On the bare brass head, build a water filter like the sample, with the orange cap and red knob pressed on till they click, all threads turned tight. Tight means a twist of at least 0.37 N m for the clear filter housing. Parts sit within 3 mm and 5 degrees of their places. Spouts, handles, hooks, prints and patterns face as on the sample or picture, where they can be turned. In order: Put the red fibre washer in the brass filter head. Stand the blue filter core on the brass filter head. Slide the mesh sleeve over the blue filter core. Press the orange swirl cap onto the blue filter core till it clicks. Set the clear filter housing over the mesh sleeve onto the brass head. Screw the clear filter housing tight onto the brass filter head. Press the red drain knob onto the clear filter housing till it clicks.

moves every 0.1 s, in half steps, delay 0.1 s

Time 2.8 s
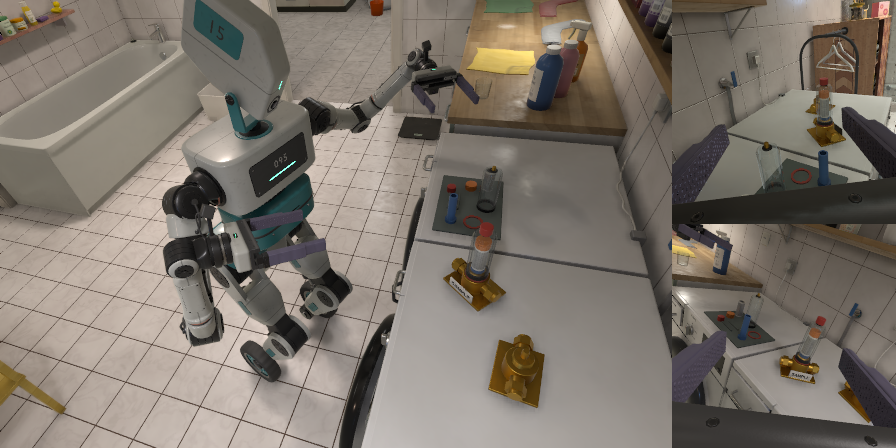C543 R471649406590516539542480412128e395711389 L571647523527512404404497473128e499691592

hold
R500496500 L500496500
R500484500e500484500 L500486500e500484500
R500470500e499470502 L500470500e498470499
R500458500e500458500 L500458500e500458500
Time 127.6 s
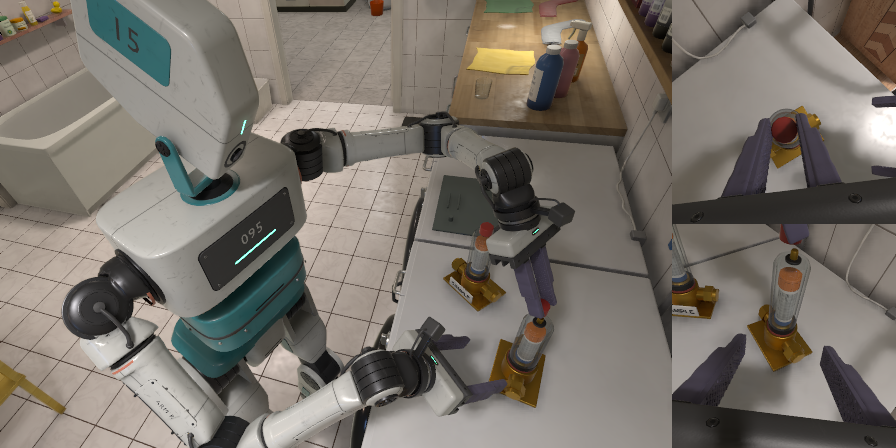C543 R548678340572560535544499410085e436677306 L577660354530588462422499437028e544626449

L503512495
L501514498
L500516500
L500516500
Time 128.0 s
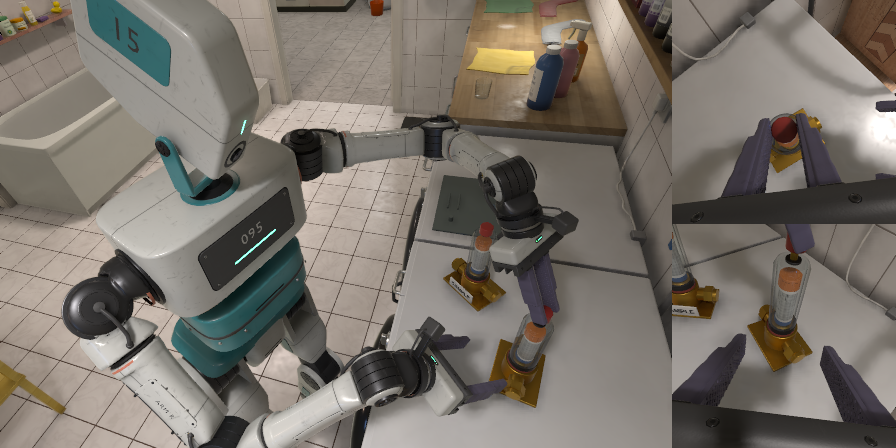C543 R548678340572560535545499410085e436677306 L577663353530588462422499437028e544627449

L500512500
L500508500
hold
L500502500
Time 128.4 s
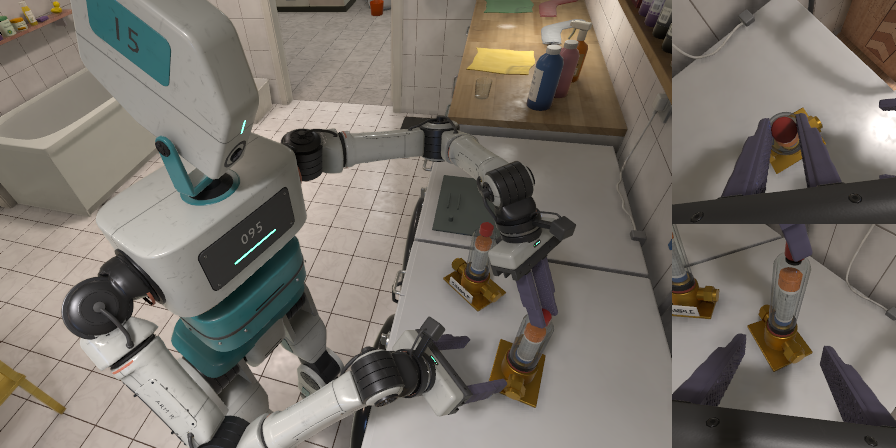C543 R548678340572560535545499410085e436677306 L577665353530588462422499437028e544628450

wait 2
L500510500
L500520500
L500524500
L500534500
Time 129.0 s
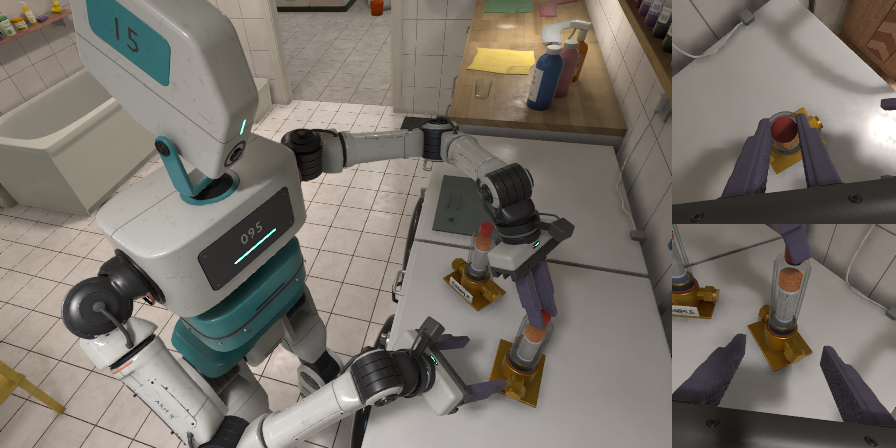C543 R548677341572560535545499410085e436677306 L577666354530587462422500437028e544629450

L500538500
L500540500
hold
L500540500
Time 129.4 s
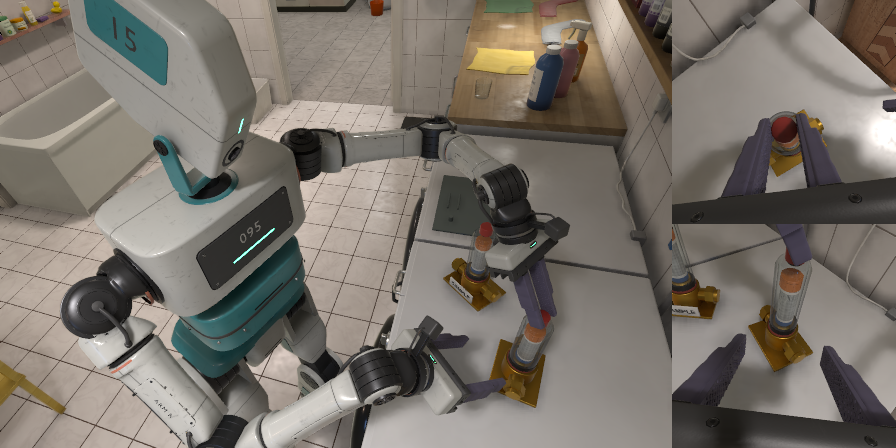C543 R548677341572560535545499410085e436677306 L577666354532586460422500437028e544629451

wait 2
L500526500
L500514500
L500504500
L500496500
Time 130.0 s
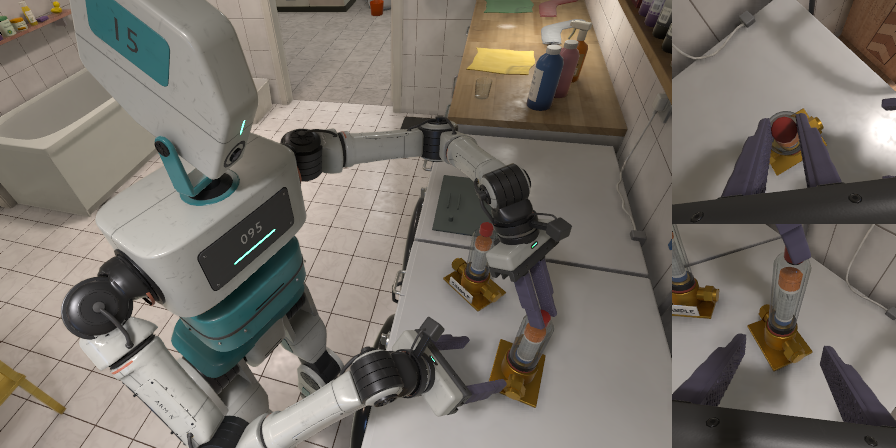C543 R548678340572560535544499410085e436677306 L577666354530587462422500437028e544629450

L500494500
hold
hold
L500500500
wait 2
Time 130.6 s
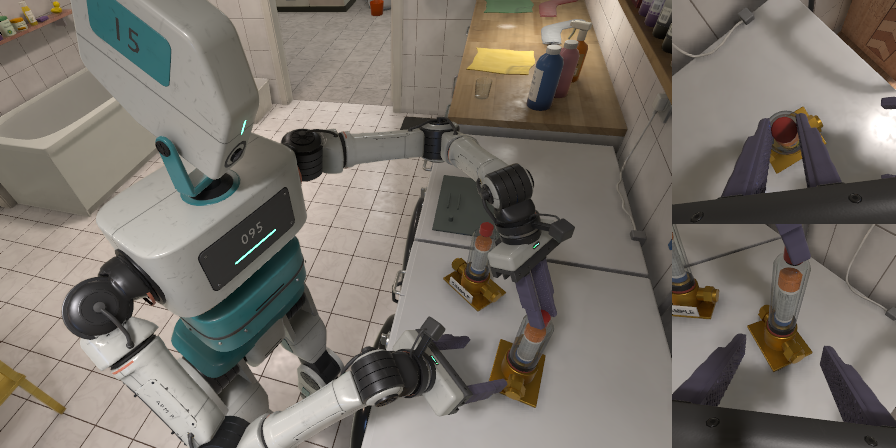C543 R548678340572560535545499410085e437677306 L577666354530588462422499437028e544629450

hold
L499500502500500500517
hold
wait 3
L500500500
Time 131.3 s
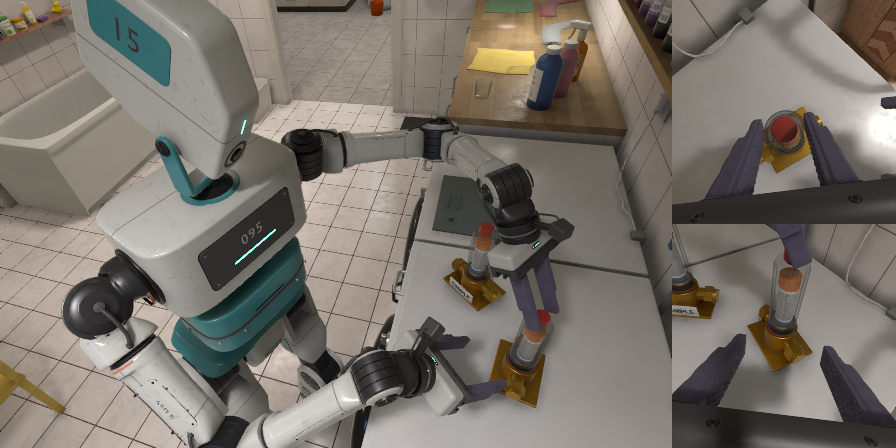C543 R548678340572560535545499410085e436677306 L577666354530588462422499437045e544629450

L500490500
L498468503
L492442509500500500540
L485420519500500500540
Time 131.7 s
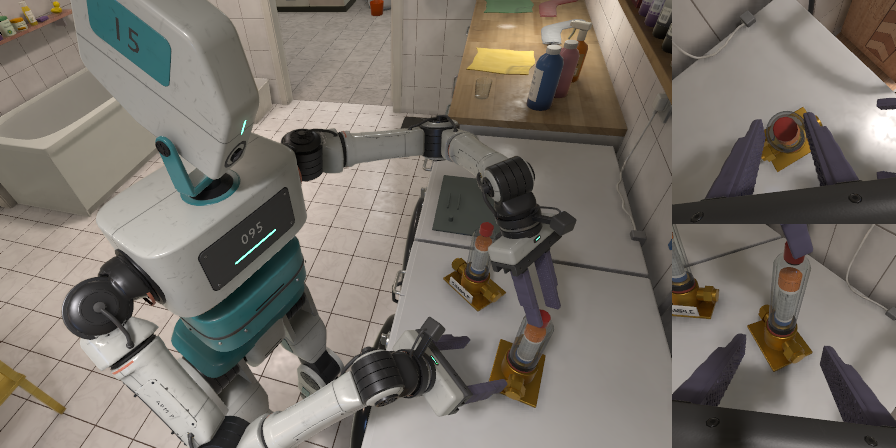C543 R548678340572560535545499410085e436677306 L576659355530588462422499437066e544626450

L478410529500500500524
L471412536
L471426536
L479446527
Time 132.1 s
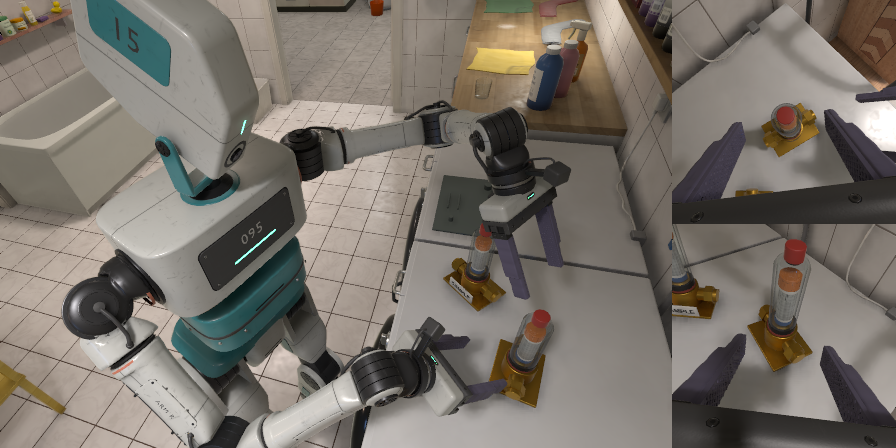C543 R548678340572560535545499410085e436677306 L571641362530588462422500437090e544619452

L486466517
L494484508
hold
hold
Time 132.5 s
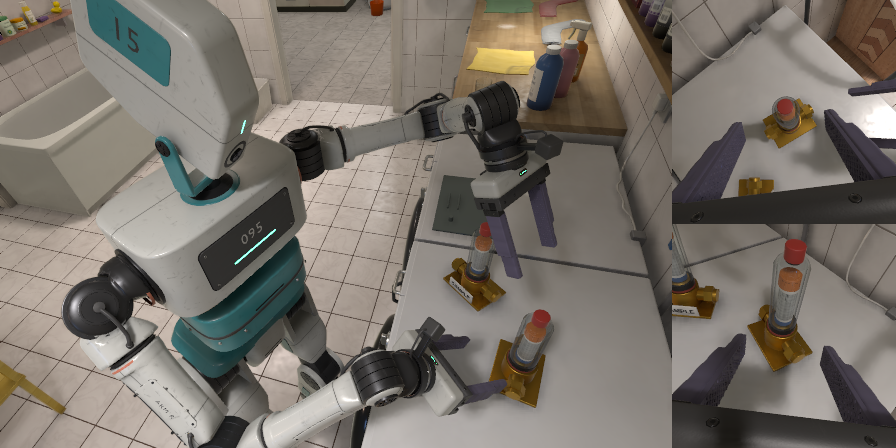C543 R548678340572560535545499410085e436677306 L569636364530588462422499437090e544617453

hold
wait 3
L499502497
hold
hold
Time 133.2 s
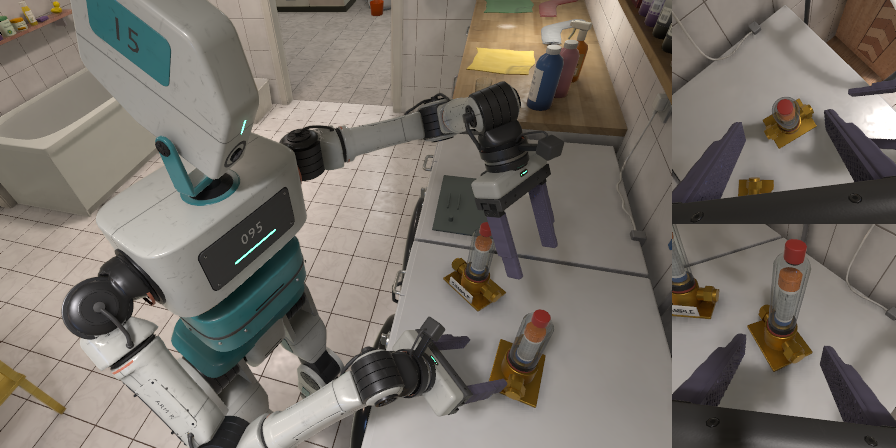C543 R548678340572560535545499410085e436677306 L569636364530588462422499437090e544617453

hold
hold
hold
hold
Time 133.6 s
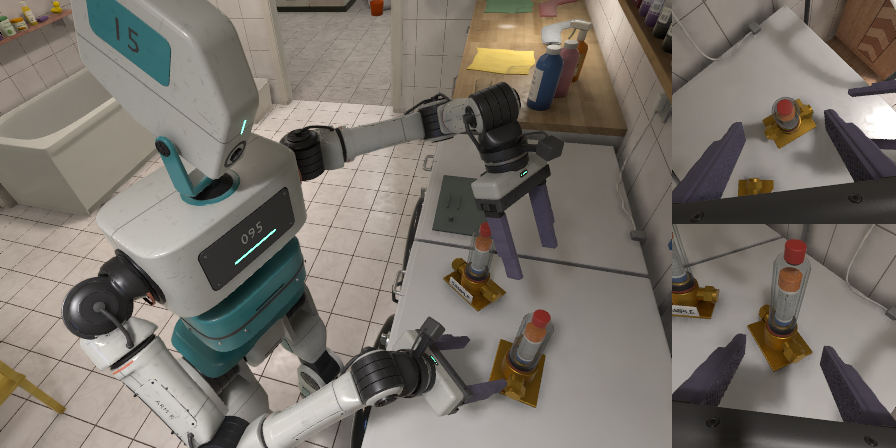C543 R548678340572560535545499410085e436677306 L569636364530588462422499437090e544617453

hold
hold
hold
hold
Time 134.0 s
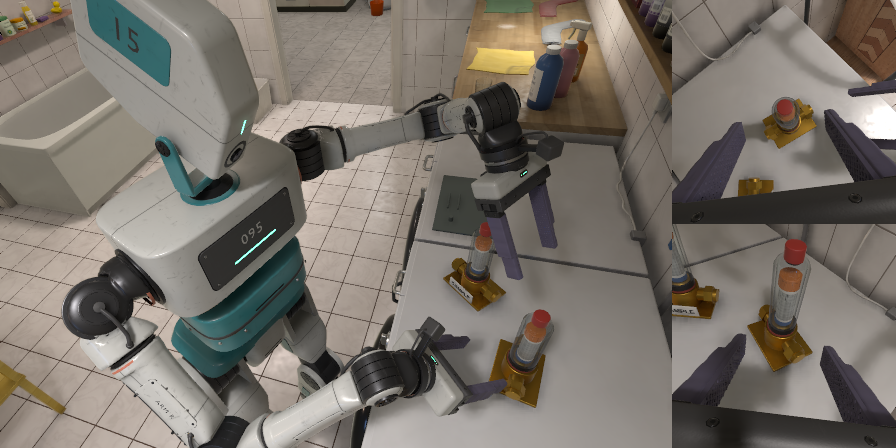C543 R548678340572560535545499410085e436677306 L569636364530588462422499437090e544617453

done
